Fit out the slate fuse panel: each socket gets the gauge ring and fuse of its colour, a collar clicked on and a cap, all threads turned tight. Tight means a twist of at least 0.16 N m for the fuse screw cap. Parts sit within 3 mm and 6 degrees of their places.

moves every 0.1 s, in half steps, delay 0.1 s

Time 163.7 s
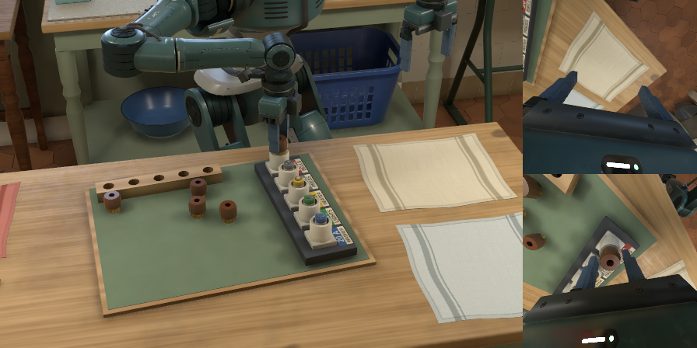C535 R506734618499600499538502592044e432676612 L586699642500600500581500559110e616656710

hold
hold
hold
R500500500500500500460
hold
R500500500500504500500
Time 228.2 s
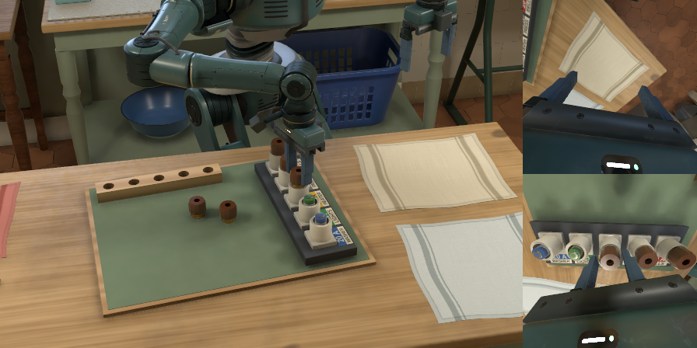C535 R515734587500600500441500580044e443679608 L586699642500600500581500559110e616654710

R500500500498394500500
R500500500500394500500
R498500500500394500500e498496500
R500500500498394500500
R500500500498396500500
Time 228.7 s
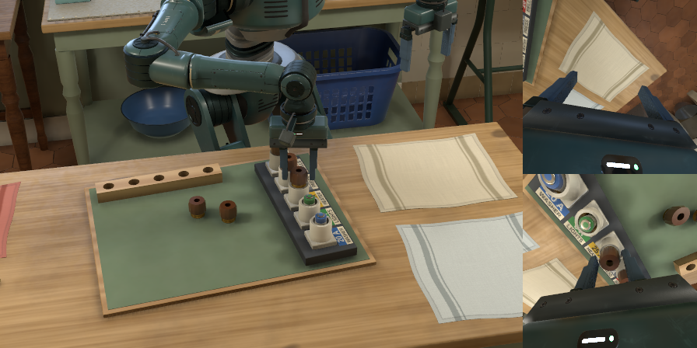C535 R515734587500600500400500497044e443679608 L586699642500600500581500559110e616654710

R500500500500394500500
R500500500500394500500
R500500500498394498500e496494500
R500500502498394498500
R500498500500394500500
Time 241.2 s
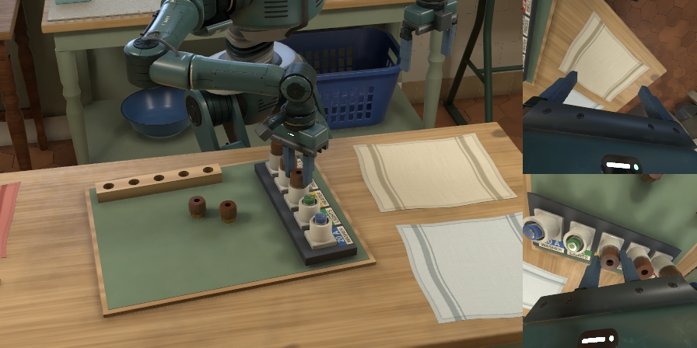C535 R515735587500600500432500573034e443680608 L586699642500600500581500559110e616654710

R500500500500566500500e498496500
R500500500500536500500
hold
hold
hold
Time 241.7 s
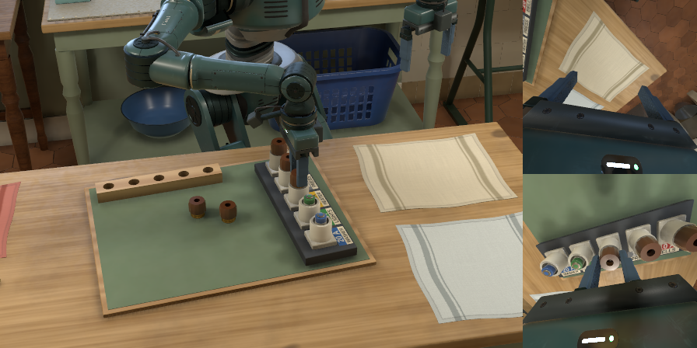C535 R515735587500600499475501597034e443679608 L586699642500600500581500559110e616654710

R500500500500492500510
R500500500500476500509
R500500500500444500500
R500500500500414500500
R500500500500398500500
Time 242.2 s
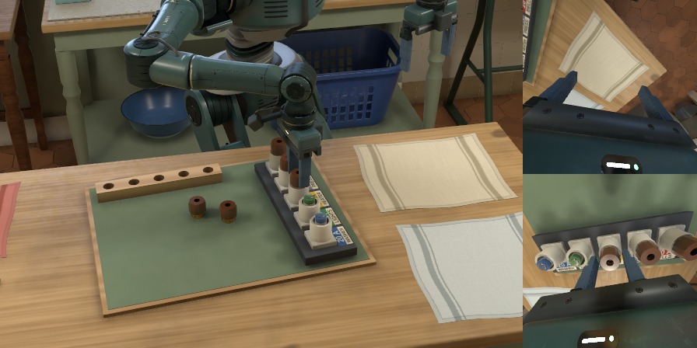C535 R515735587500600500457500590043e443680608 L586699642500600500581500559110e616654710

R500500500500392500500
R500500500498394498500e498496500
R500500500498394498500
R500500500498394500500
R500500500500394500500
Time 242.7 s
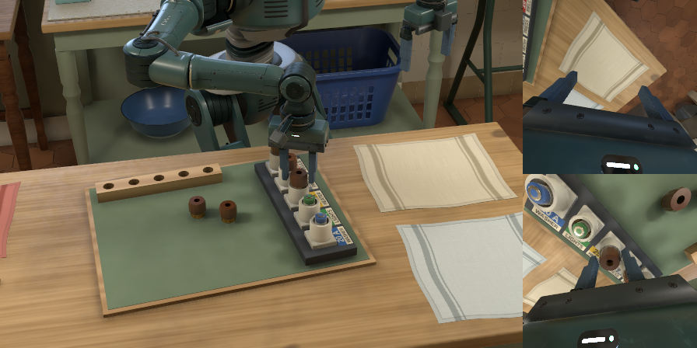C535 R515735587501600499402501517043e443679608 L586699642500600500581500559110e616654710

R500500500500394500500
R500500500498394500500
R500500500498394500500e498496500
R500500500500392500500
R500500500500394500500
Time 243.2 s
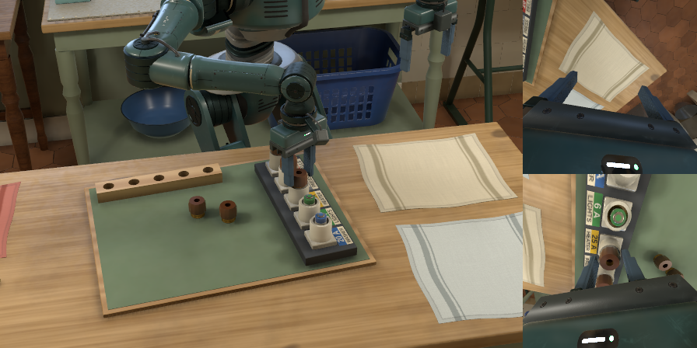C535 R515735587500600499430500429043e443680608 L586699642500600500581500559110e616654710

R500500500498394498500
R500500500498394498500
R500500500500394500500e498494500
R500500500500394500500
R500500498498394500500
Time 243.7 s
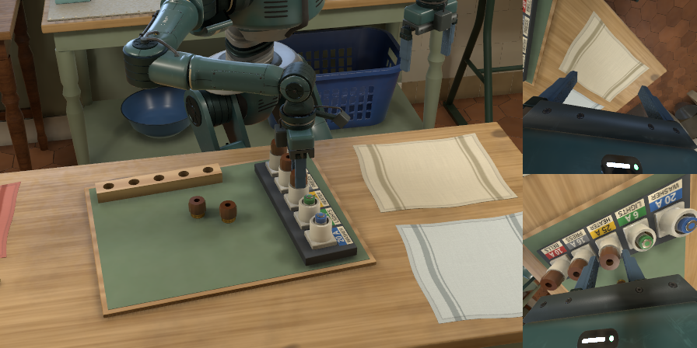C535 R515735587500600500519500402043e443679608 L586699642500600500581500559110e616654710

R500502500498394500500
R500500500500394500500
R500500500500394500500
R500500500498394500500
R500500500498394500500e498496500
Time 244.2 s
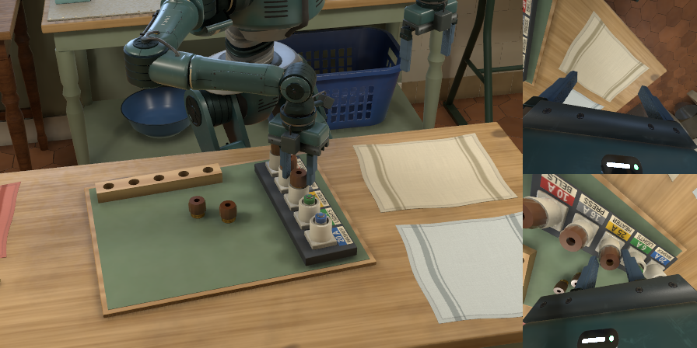C535 R515735587500600500595500469043e443680608 L586699642500600500581500559110e616654710

R500500500500394500500
R500498500500394500500
R500500500498398500500
R500500500498418500500
R500500500500444500500
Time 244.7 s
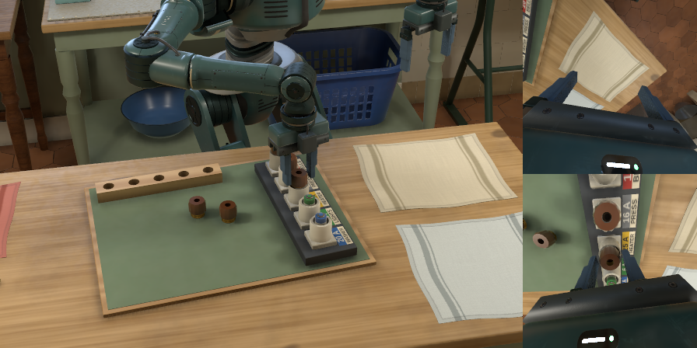C535 R515735587500600500586500552043e443679608 L586699642500600500581500559110e616654710

R500500500500470500500
hold
hold
R500500500500500500460
R500500500500500500460
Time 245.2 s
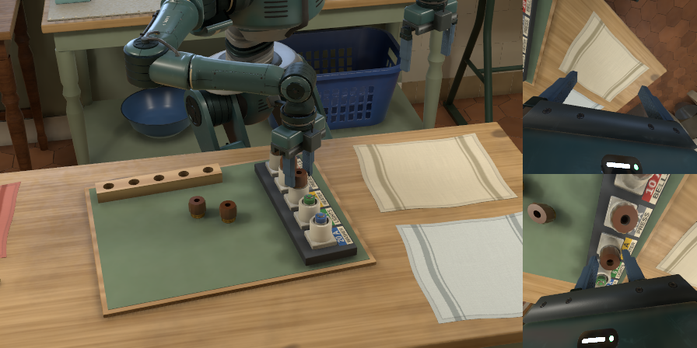C535 R515735587500600499569500573043e443680608 L586699642500600500581500559110e616654710

R500500500500500500460
hold
R500500500500504500500
R500500500500518500500
R500500500500538500500e500492500 Le500500500
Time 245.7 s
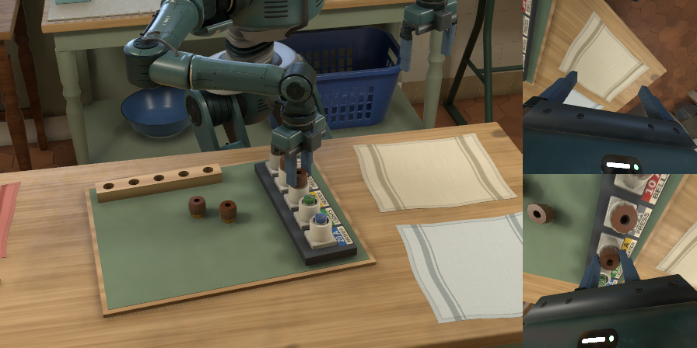C535 R515735587500600500569500572034e443680608 L586699642500600500581500559110e616654710

R500500500502568500500
R500500500502594500500
R500500500502604500500
R500500500502608500500
R500500500502608500500
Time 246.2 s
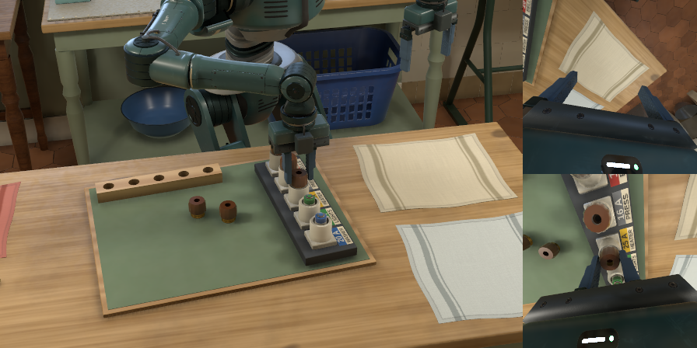C535 R515735587500600499599500516034e443679608 L586699642500600500581500559110e616654710

R500500500502606500500
R500500500502608500500e498496500
R500500500502610500500
R500500500502608500500
R500500500502606500500
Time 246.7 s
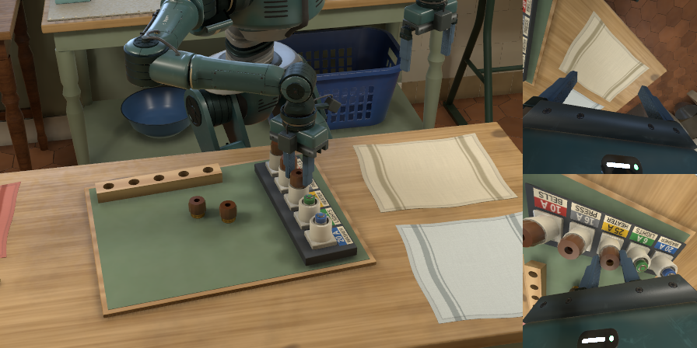C535 R515735587500600499568499426034e443679608 L586699642500600500581500559110e616654710

R500500500502608500500
R500500500502608500500
R500500500502608500500e498496500
R500500500502606498500
R500500500502608498500
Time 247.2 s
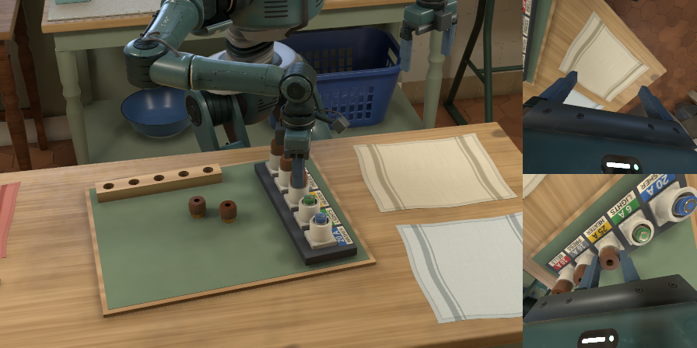C535 R515735587500600499478499403034e443680608 L586699642500600500581500559110e616654710

R500500500504608498500
R500500500504608498500
R500500500502608498500e498498500
R500500498502608498500
R500500498502606498500
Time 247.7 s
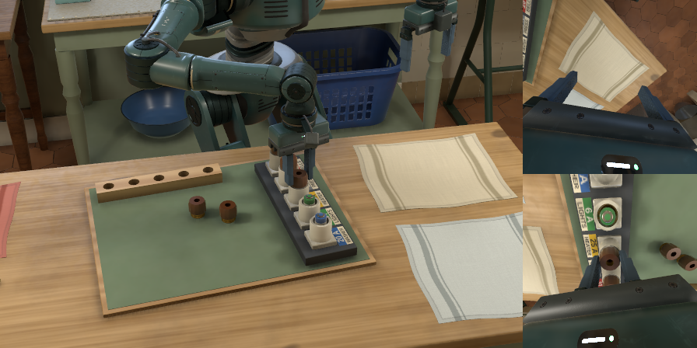C535 R515735587500600499407499464034e443680608 L586699642500600500581500559110e616654710

R500500498502596498500
R500500498502586498500
R500500498500564498500
R500500498500546500500
R500500498500538500500e498494500
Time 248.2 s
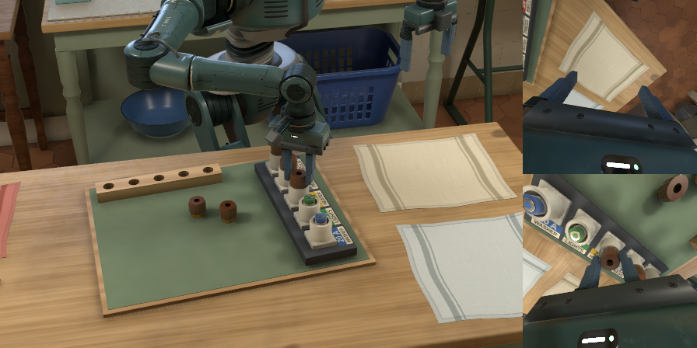C535 R515735587500600500410500543034e443680608 L586699642500600500581500559110e616654710

R500500498500536498500
R500500498500536500500
R500500498500534500500
R500500498500526500500
R500500498500518500500
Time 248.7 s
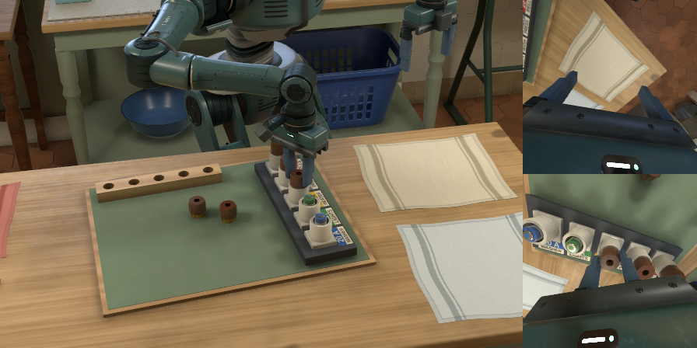C535 R515735587500600500428500569034e443680608 L586699642500600500581500559110e616654710

R500500498500514500500
R500500500500496500500
hold
hold
hold
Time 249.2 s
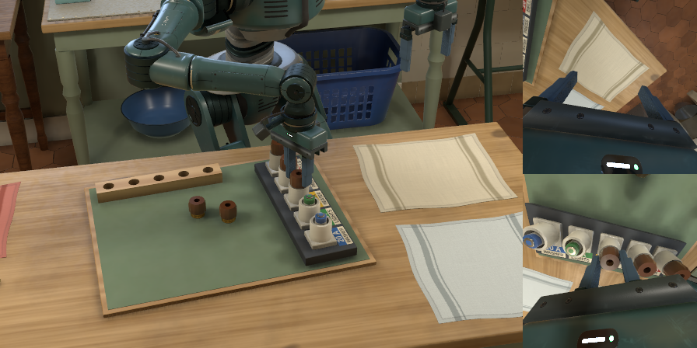C535 R515735587500600500432500573034e443680608 L586699642500600500581500559110e616654710

hold
R500500500500498500510
R500500500500498500509
hold
hold
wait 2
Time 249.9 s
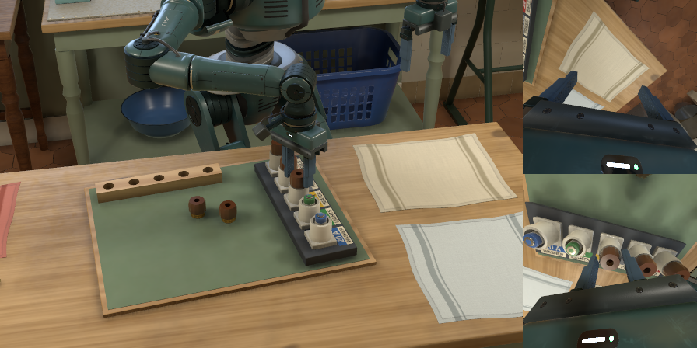C535 R515735587500600500431500573043e443680608 L586699642500600500581500559110e616654710

R498476500
R494454499500496500500
R472452499500484500500
R443468499500468500500
R419496498500446500500
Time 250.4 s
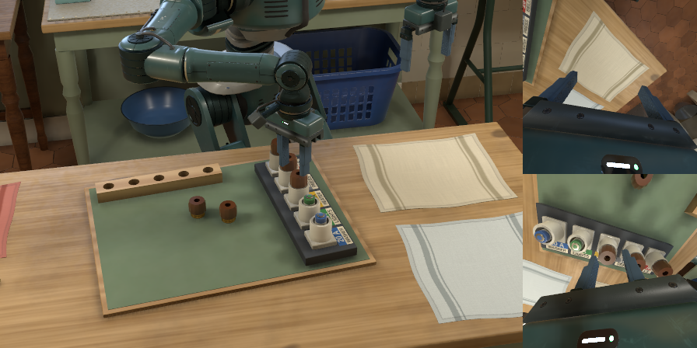C535 R511728588500600500426500567043e441678609 L586699642500600500581500559110e616654710

R405520500500428500500
R399534500500416500500
R401534498500410500500
R399534498500408502500
R399532498498410502500
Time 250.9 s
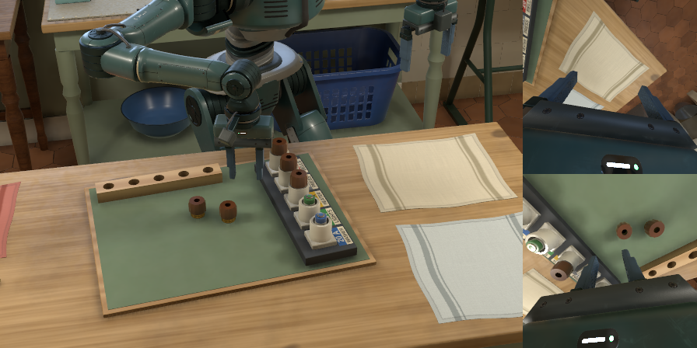C535 R486734587500600500400500503043e420679618 L586699642500600500581500559110e616654710

R405532500498420500500
R411532499500434500500
R436528500500456502500
R458526499500478502500
R480516500500492500500
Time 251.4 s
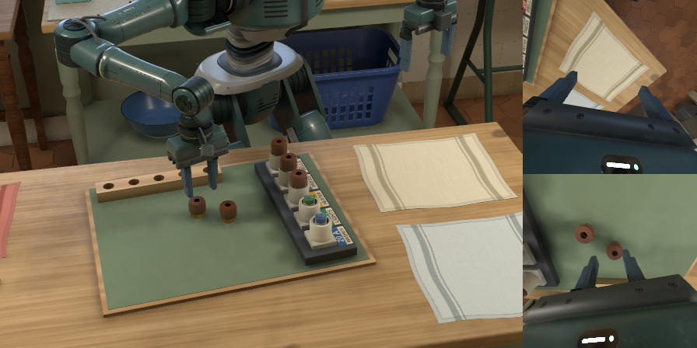C535 R465742587499600500414499449043e405679630 L586699642500600500581500559110e616654710

R492506499
hold
hold
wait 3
R500516500500502500500
R500532500
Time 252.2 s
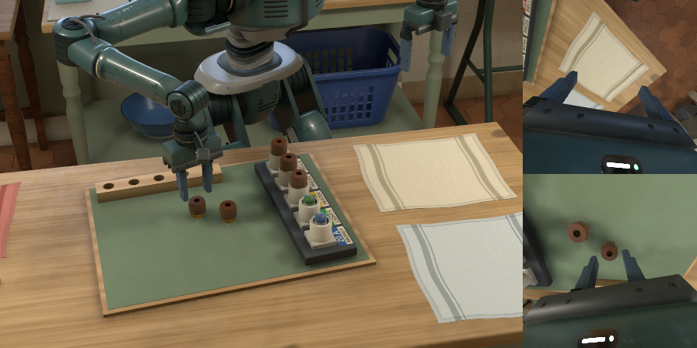C535 R463743587500600500415500447043e404679631 L586699642500600500581500559110e616654710

R500538502500502500500
R502532502
R500518500
R500506500
hold
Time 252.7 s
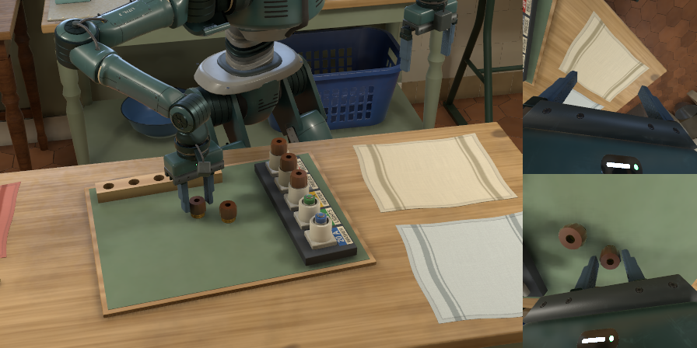C535 R464751587500600500414500448043e405680630 L586699642500600500581500559110e616654710

R500500500500500500460
R500500500500500500460
R500500500500500500462
hold
hold
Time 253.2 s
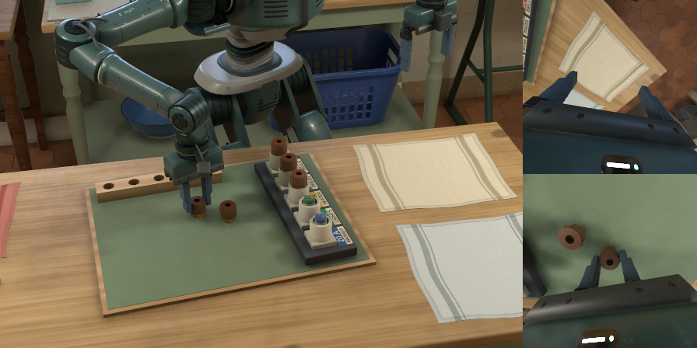C535 R463751587500600500414499448034e405680631 L586699642500600500581500559110e616654710

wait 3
R502480500
R510458497500498500500
R531446492500488500500
R555446485500472500500
R576456478500454500500e552498451
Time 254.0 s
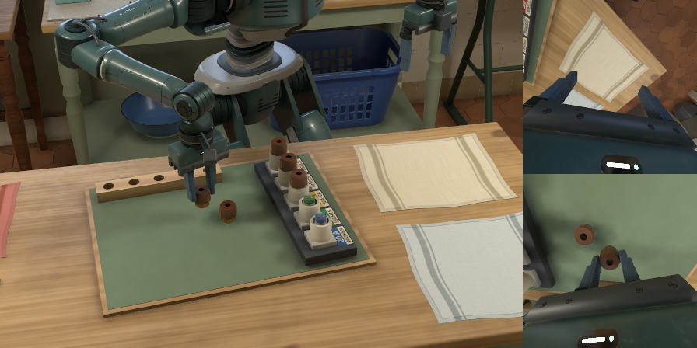C535 R468742586500600500418500443034e406679629 L586699642500600500581500559110e616654710

R590466477500440500500e568496443
R598472476500426500500e577494442
R598474476500420500500
R596472474500420500500
R596472474498420498500
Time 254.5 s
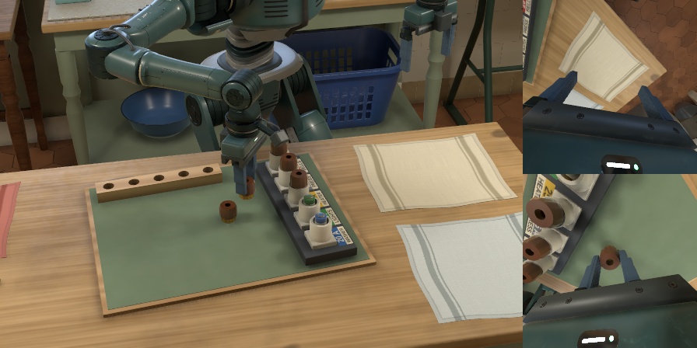C535 R492733580499600500466500406034e423678616 L586699642500600500581500559110e616654710

R594474476498424500500
R592476476500430500500
R578480480500444500500
R563484484498458498500
R545494488498474498500
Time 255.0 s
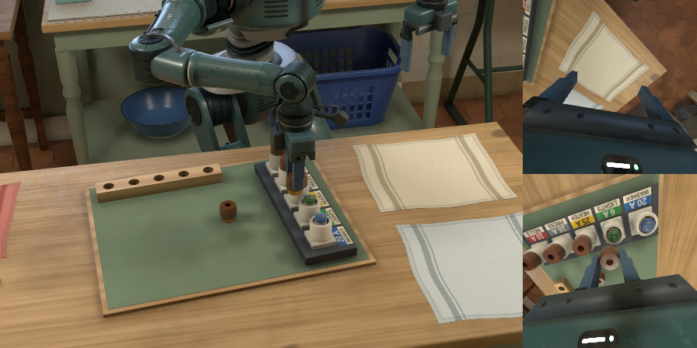C535 R514727574499600500526500403034e446677607 L586699642500600500581500559110e616654710

R533502492500488500500
R518506496500496500500
hold
hold
hold
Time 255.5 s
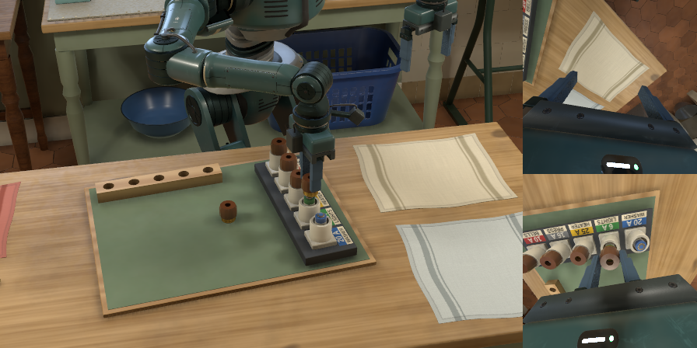C535 R520727572500600500535500406034e454677606 L586699642500600500581500559110e616654710

hold
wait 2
R498506498
R498514498
R498516498
R498512500
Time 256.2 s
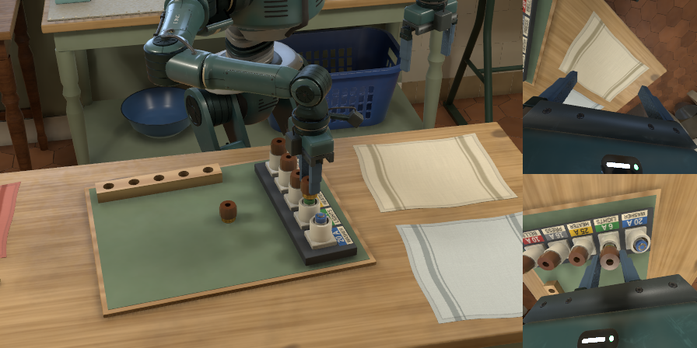C535 R520729572500600500534500406034e454678606 L586699642500600500581500559110e616654710

R498506500
hold
hold
R500506502
R502514502
R502516502
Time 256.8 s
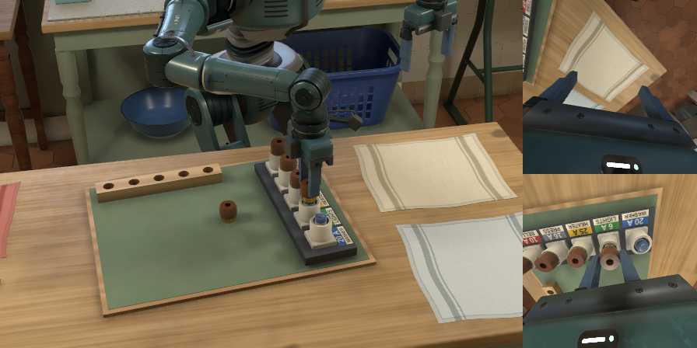C535 R520730572500600500534500406034e453679606 L586699642500600500581500559110e616654710

R502514500
hold
hold
R500504502500518500500
R500504502500540500500
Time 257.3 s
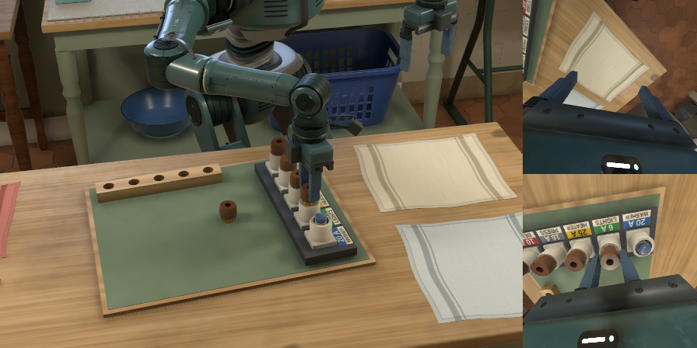C535 R520733572499600499533500406034e453680606 L586699642500600500581500559110e616654710

R500504502500568500500e498496500
R500504502500592500500
R502504502500602500500
R502504502500606498500
R502504500500606498500
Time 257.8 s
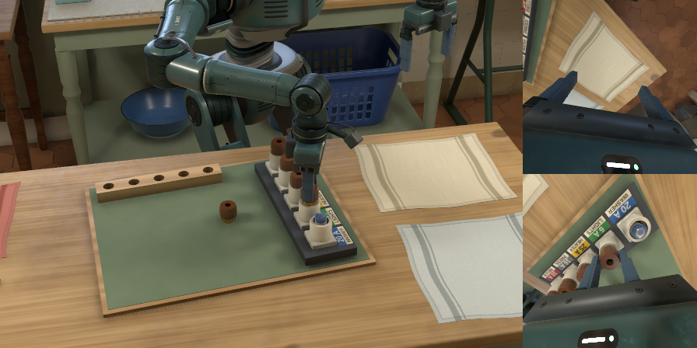C535 R520733572499600499472499404034e454679606 L586699642500600500581500559110e616654710

R502504500500608500500
R502504500500606500500
R502504500500608500500
R502504500500608500500e500494500
R502504500500608498500
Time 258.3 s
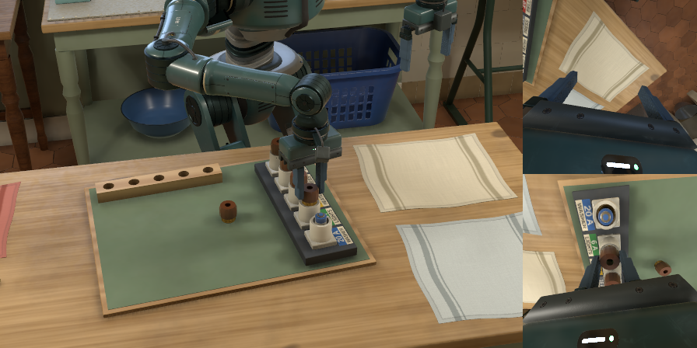C535 R520733572499600499405499468034e454680606 L586699642500600500581500559110e616654710

R502504500500608498500
R502504500500606498500
R502504500500606498500
R502504500500608498500
R502504498500608498500
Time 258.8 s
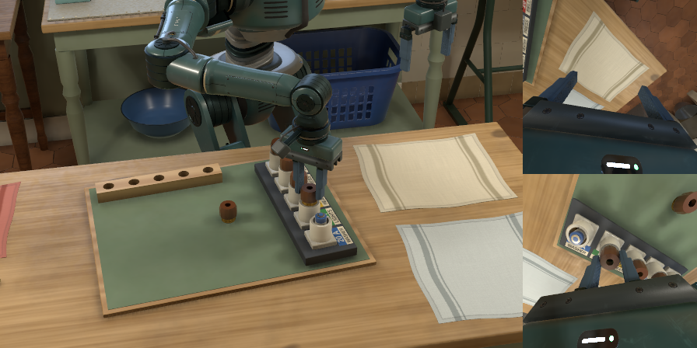C535 R520733572499600499419500559034e454679606 L586699642500600500581500559110e616654710

R500504498500602498500
R500504498500586498500
R500504498500564498500
R500504498500536500500
hold
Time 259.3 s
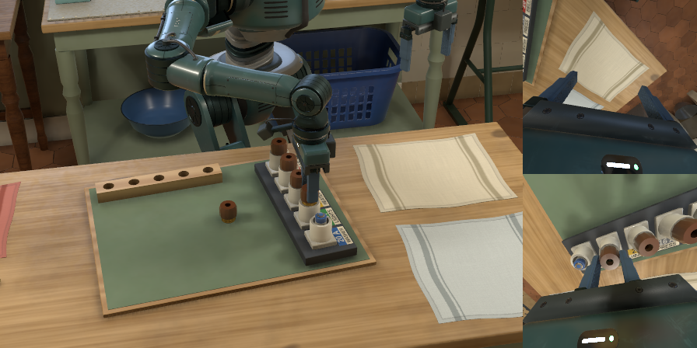C535 R520733572499600500487500599034e454680606 L586699642500600500581500559110e616654710

hold
hold
R500500500
hold
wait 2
R500502498500492500510
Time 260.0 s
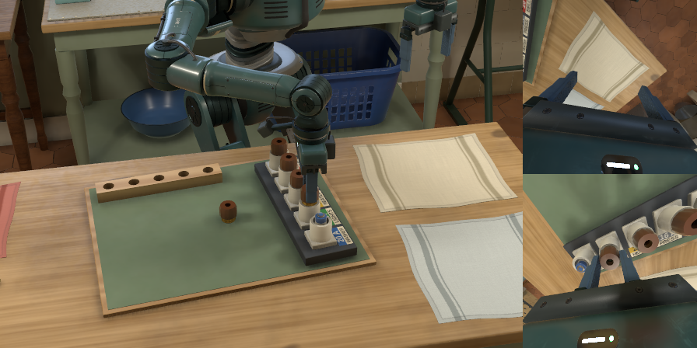C535 R520733572499600500494500600034e454680606 L586699642500600500581500559110e616654710

R500504498500478500500
R500504500498444500500
R500502500500412500500
R500500500500396500500
R500500500500394500500
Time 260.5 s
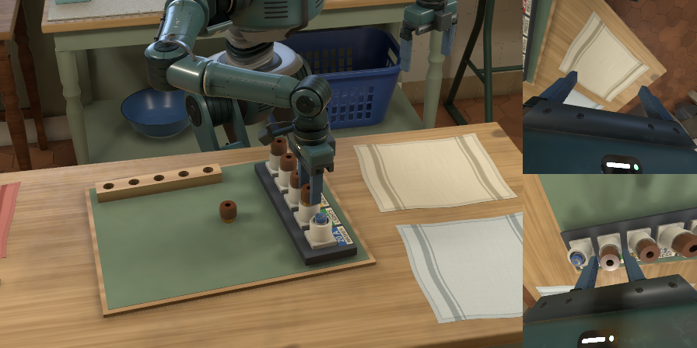C535 R520734572499600500457500590044e454680606 L586699642500600500581500559110e616654710

R500500500500394500500
R500500500500394500500
R500500500500394500500
R500500500500394500500
R500500500500394500500
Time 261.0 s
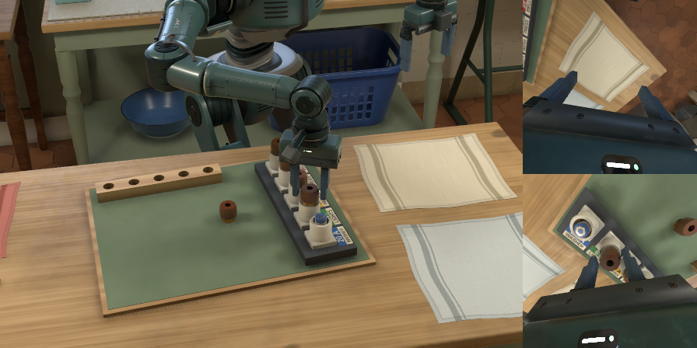C535 R520734572499600500401499517044e454681606 L586699642500600500581500559110e616654710

R500500500500394500500
R500500500500392500500e498492500
R500500500500394500500
R500500500500394500500
R500500500500394500500
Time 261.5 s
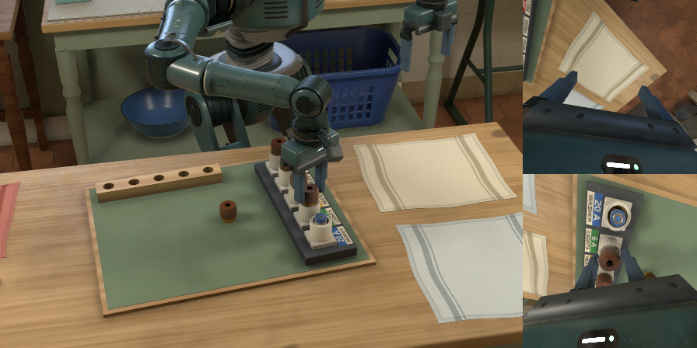C535 R520734572499600500430499428044e454680606 L586699642500600500581500559110e616654710

R500500500500394500500
R500500500500396500500
R500500500500394500500
R500500500500392500500
R500500500500394500500
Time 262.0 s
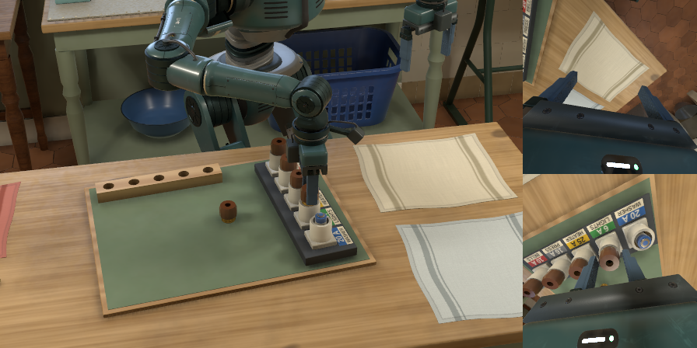C535 R520734572499600500519500402044e454680606 L586699642500600500581500559110e616654710

R500500500500394500500
R500500500500394500500
R500500500500394500500
R500500500500394500500e498492500
R500500500500394500500
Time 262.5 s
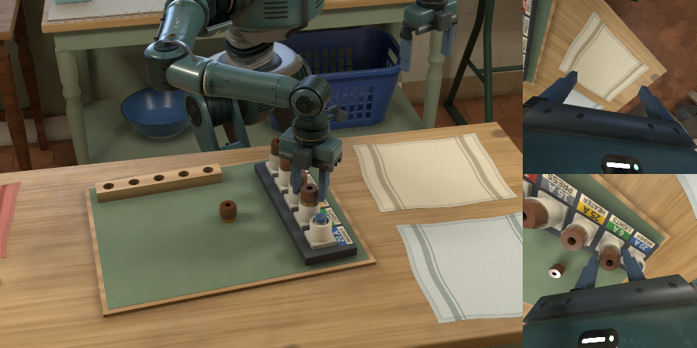C535 R520734572500600499592500460044e454680606 L586699642500600500581500559110e616654710

R500500500500392500500
R500502500500398500500
R500500500500418500500
R500500500500442502500
R500500500500470502500
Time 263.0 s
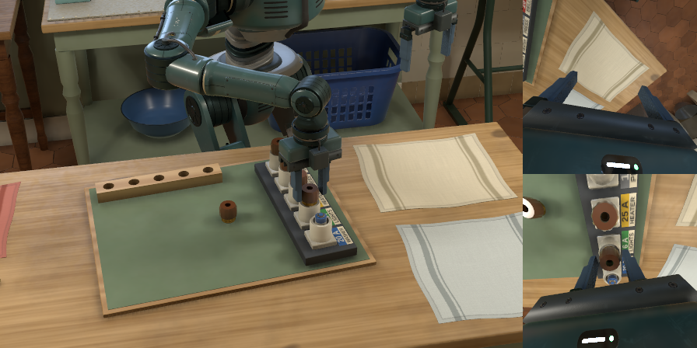C535 R520734572500600500586500551044e454680606 L586699642500600500581500559110e616654710

R500500500500490500500
hold
hold
R500500500500500500460
R500500500500500500460
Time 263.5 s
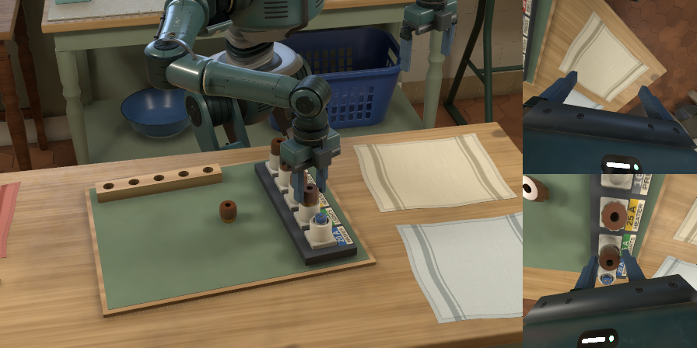C535 R520734572500600500582500558044e454680606 L586699642500600500581500559110e616654710

R500500500500500500460
R500500500500500500465
R500500500500504500500
R500500500500518500500
R500500500500538500500
